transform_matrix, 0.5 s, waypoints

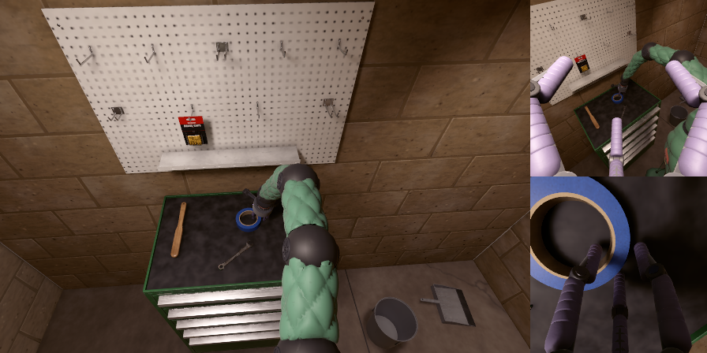R 519 -599 983, 30 -13 -95, 52 -81 27, 42. L 321 80 1723, 18 -98 -7, -92 -19 34, 102. Camera 27 -63 1988, 45 -53 -72, -76 -65 0
right matrix: 0.799 0.523 0.297 0.519 0.575 -0.808 -0.126 -0.599 0.174 0.271 -0.947 0.983; gripper: 0.042
left matrix: 0.346 -0.922 0.177 0.321 -0.006 -0.190 -0.982 0.080 0.938 0.338 -0.071 1.723; gripper: 0.102

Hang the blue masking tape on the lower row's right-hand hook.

right matrix: 0.803 0.517 0.295 0.518 0.570 -0.811 -0.130 -0.598 0.172 0.273 -0.947 0.985
left matrix: 0.345 -0.922 0.177 0.321 -0.005 -0.190 -0.982 0.080 0.939 0.338 -0.070 1.723
